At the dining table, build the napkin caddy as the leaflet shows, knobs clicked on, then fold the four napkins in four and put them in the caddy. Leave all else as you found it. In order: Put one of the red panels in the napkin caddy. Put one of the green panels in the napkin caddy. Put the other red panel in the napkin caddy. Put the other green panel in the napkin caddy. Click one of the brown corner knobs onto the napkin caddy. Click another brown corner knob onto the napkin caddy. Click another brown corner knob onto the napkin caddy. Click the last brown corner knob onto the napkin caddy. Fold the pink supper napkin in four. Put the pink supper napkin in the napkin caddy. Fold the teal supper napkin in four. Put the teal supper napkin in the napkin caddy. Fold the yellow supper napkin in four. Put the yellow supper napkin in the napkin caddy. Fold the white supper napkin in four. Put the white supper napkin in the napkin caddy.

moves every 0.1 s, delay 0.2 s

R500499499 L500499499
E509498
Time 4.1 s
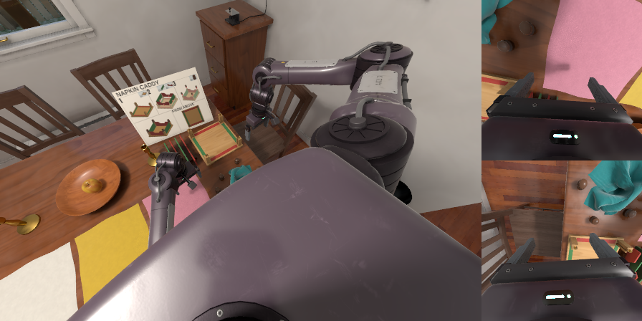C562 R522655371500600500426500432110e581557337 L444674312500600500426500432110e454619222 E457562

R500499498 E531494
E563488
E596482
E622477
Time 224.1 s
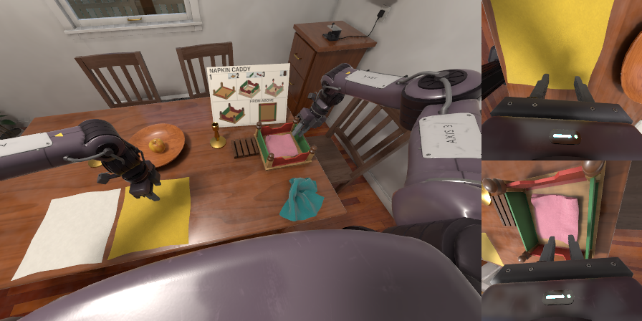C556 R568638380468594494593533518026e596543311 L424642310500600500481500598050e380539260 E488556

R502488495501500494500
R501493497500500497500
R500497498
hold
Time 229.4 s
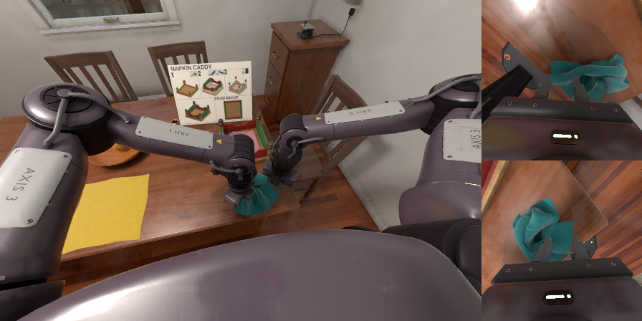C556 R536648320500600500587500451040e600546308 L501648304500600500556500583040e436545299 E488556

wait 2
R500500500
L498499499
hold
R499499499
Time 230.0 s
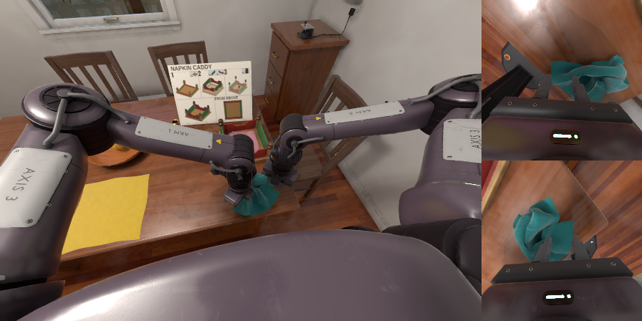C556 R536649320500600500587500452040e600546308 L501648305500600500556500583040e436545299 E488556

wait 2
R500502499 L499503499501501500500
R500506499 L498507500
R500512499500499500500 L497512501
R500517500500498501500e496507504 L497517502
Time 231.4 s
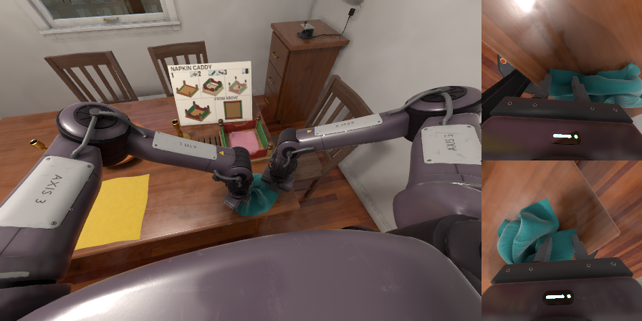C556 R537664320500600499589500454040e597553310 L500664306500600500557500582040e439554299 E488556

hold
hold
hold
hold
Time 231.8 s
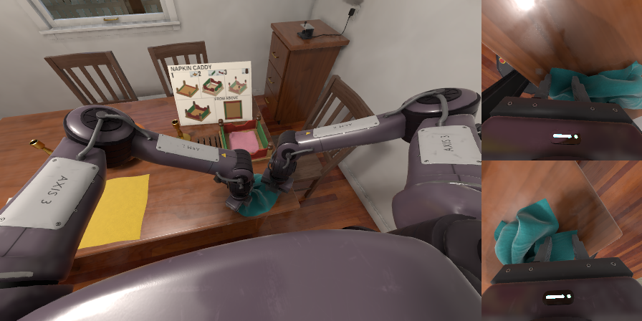C556 R536665320500600500589500454040e597553311 L501665305500600500557500582040e439555299 E488556

L500500499
R500500499 L500501499
R500501499 L499502499
L499502499
R499500499 L499502499
R499500499 L499502498
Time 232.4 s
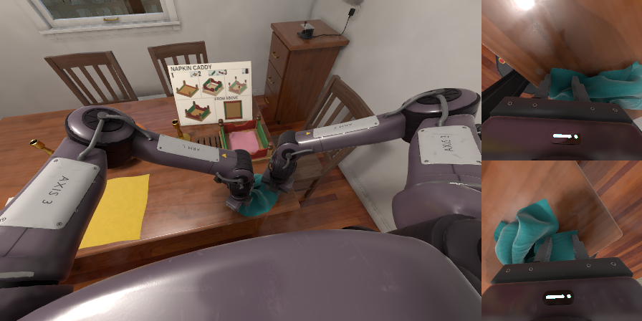C556 R537665320500600500589500454040e597554311 L501665305500600500557500582040e439556299 E488556

R499500499 L499502498
R499501499
hold
R500500499500500500495 L499502498500500500494
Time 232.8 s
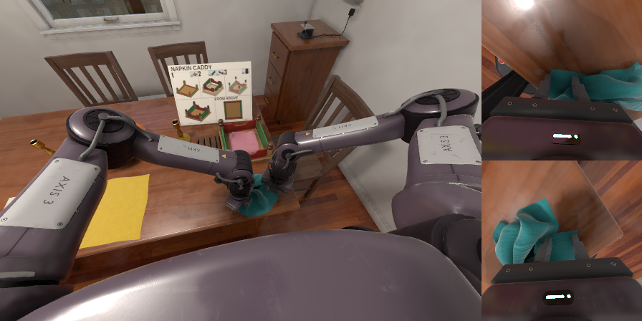C556 R536666320500600500589500454040e597554311 L501666306500600501557499582040e439556300 E488556

R500500499
hold
R500501499
hold
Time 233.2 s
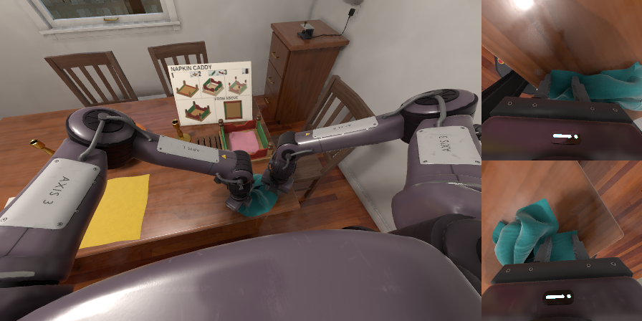C556 R536666320499600500589500454040e597554311 L501666306500600501557499582040e439556300 E488556

R500501499
R500501499500500499495 L499502499499500501495
hold
R501501499500500500495 L499503498500500500495
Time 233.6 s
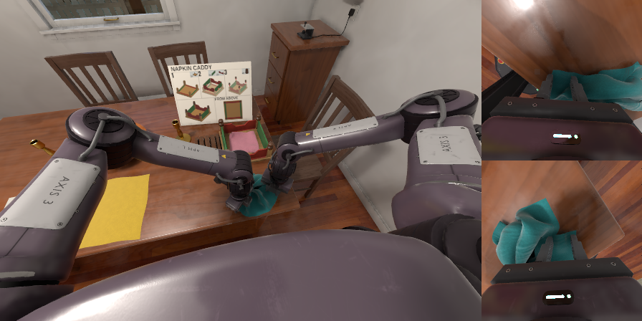C556 R536666320499600500589501454030e597554311 L501666306500600501557499582030e440556300 E488556

hold
R500501498500500499495 L498502497499500500494
hold
L499502498
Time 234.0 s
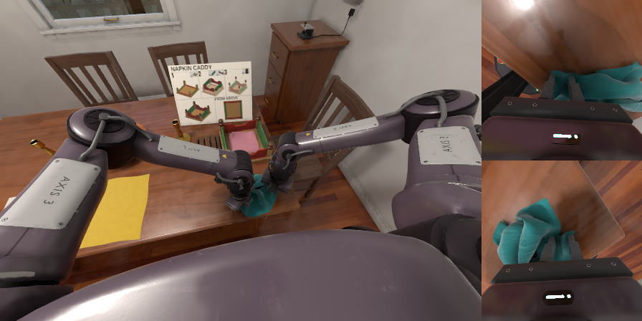C556 R536666321499600500589501454021e597554311 L501666306500600501557499582020e439556300 E488556

R500501498499500500500
hold
hold
hold
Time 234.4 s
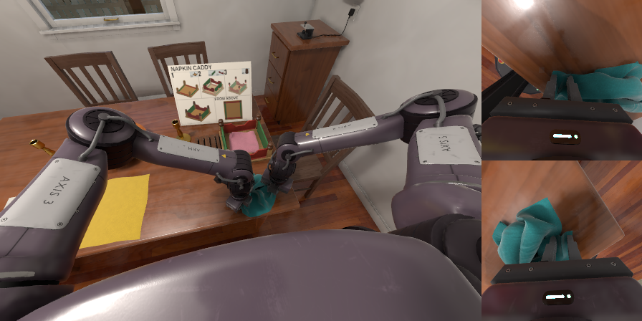C556 R536666320499600500589501454021e597554311 L501666306500600501557499582020e439556300 E488556

hold
L499503498
hold
L498502498
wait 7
R500502499 L499503498
hold
R500501498 L499502498
hold
hold
hold
hold
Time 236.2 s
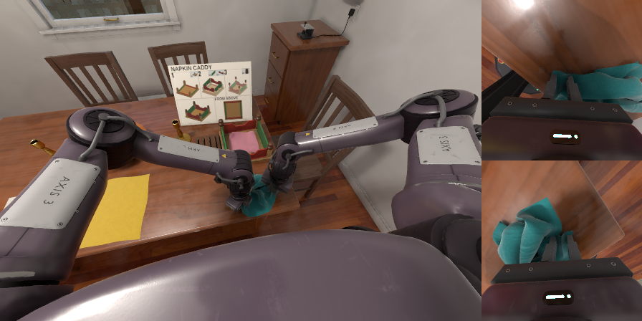C556 R536666321499600500589501454020e597554311 L501666306500600501557499582020e439556300 E488556

R500502499
hold
hold
R500501499
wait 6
R500502499
L499503498
hold
R500501499 L498502498
hold
hold
hold
hold
hold
R500502499
hold
L499503498
R500501499
L499502498
hold
R500502498500500500494 L499502498500500501495
hold
R500501499
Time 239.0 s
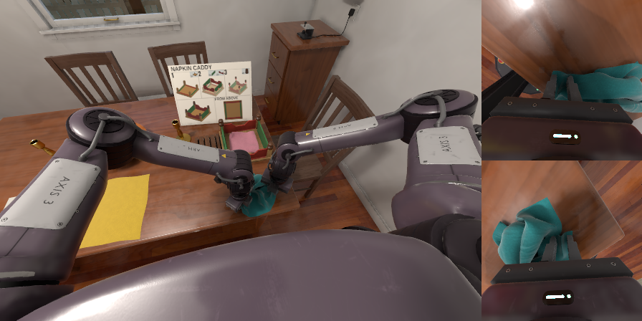C556 R536666321499600500589501454020e597554311 L501666306500600501557499582020e440556300 E488556

hold
L498503498
hold
R500502498500500499496 L498502498499500500495
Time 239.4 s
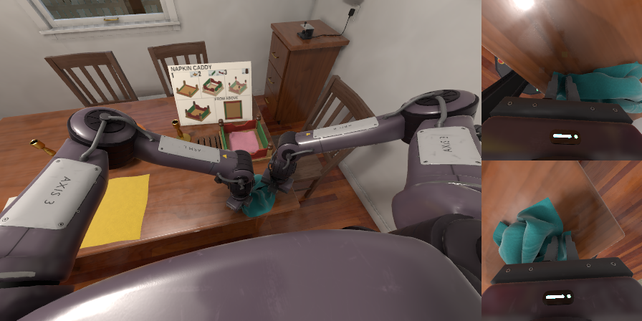C556 R536666321499600500589501454014e597554311 L501666306500600501557499582015e440556300 E488556

hold
R501501498499500499497
R501501498499500500495
R500502499500500500505 L498503498
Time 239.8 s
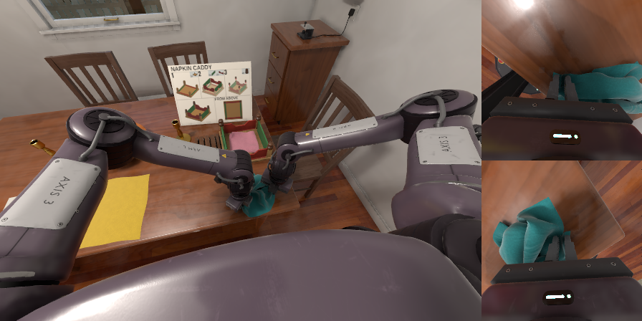C556 R536666320500600500589500454005e597554311 L501666306500600501557499582010e439556300 E488556

hold
hold
L498502498
hold
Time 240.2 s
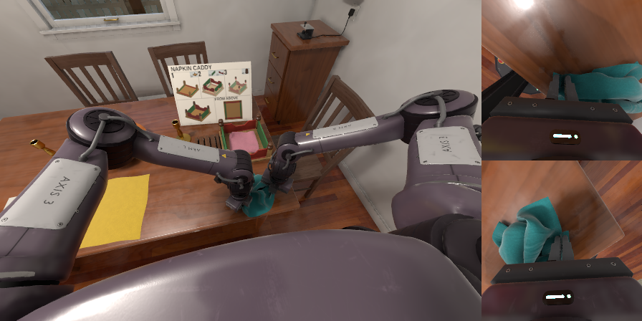C556 R536666321499600500589501454006e597554311 L501666306500600501557499582010e439556300 E488556

R499501499
R499501499500500500497 L498503498500500500497
hold
hold
L498502498
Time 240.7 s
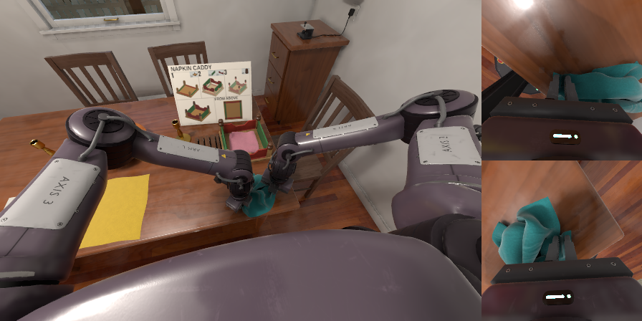C556 R536666320499600500589501454010e597554311 L501666306501600501557499582010e439556300 E488556

hold
R500502499
R500502499500500499495 L499502498499500501495
L499503498
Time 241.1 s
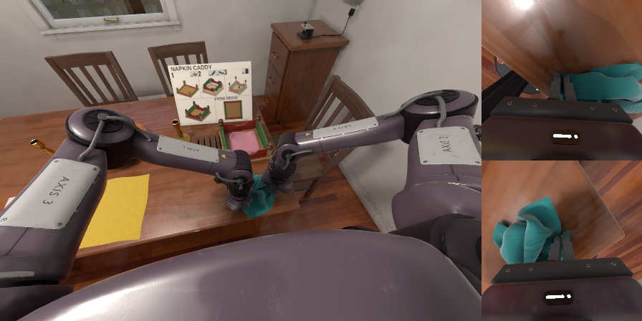C556 R536666321499600500589501454004e597554311 L501666306501600501557499582005e439556300 E488556

R501501498
R501501498499500500500 L499502498
R500502499
hold
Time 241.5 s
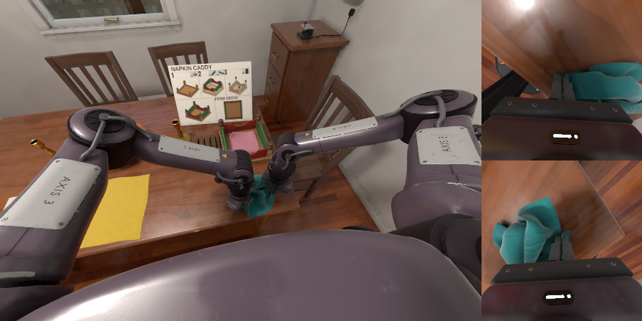C556 R536666320499600500589500454002e597554311 L501666306500600500557500582002e440556300 E488556

L499502498500500500500
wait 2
R501499499500502500500 L498500498500499500500
R501496499500503500500 L497496498499497500500
R501490499500505499500 L496490499499495500500
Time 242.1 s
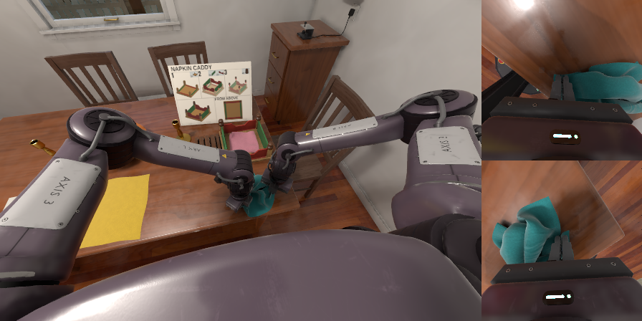C556 R536666320499600500589500454002e597554311 L501666306500600501557499582002e439556300 E488556

R501484498500508499500 L495485499500493500500
R501481498500510499500 L493482499500492500500
R501480499501510500500 L492481499500491500500
R500480499500510500500 L492481500500490500500
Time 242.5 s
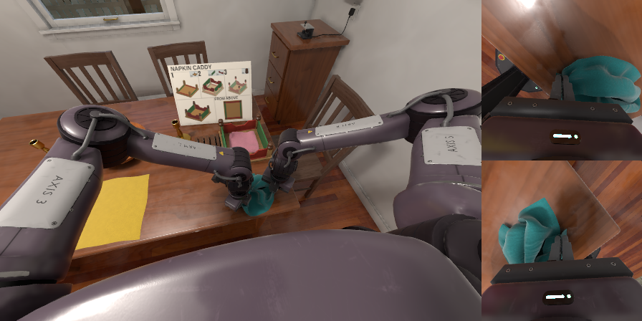C556 R537661320500600500584500445002e599552309 L499661305500600500550500587002e435553299 E488556

R499481499500511500500 L491480501500490500500
R497480500500511499500 L488480501500490500500
R496480500500511499500 L487480501500490500500
R495480500500511500500 L486480501500491500500
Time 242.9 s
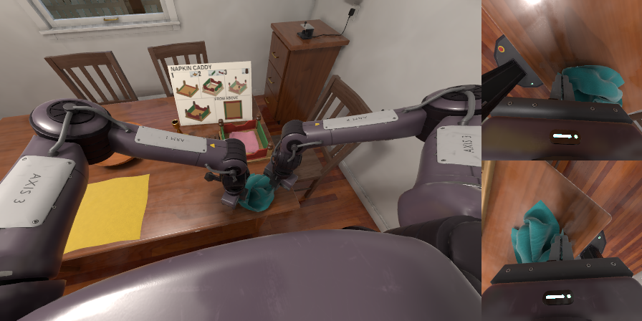C556 R537652320500600500574500433002e601549308 L496652306500600500536500593002e429549298 E488556

R495480499500511500500 L486480501500491500500
R496480499500511500500e497490501 L485480501500490500500e487486495
R495480500500511500500 L485480502499490500500e487480494
R494480500500511500500 L485480502500490500500e491479494
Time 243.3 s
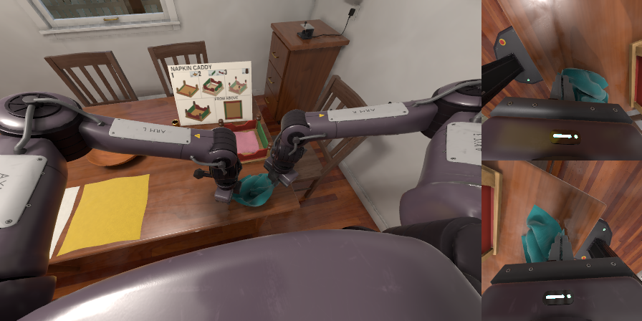C556 R535643320500600500561500421002e602546307 L490644307500600500522500598002e422544296 E488556

R494480501500511500500e495487503 L486480501500490500500e490483493
R493480501500511500500e493482503 L485480501500490500500e487486492
R493481500500511500500e492481503 L485481502500490500500e489485491
R492480501500509499500e491480502 L485480502500492500500e491479491
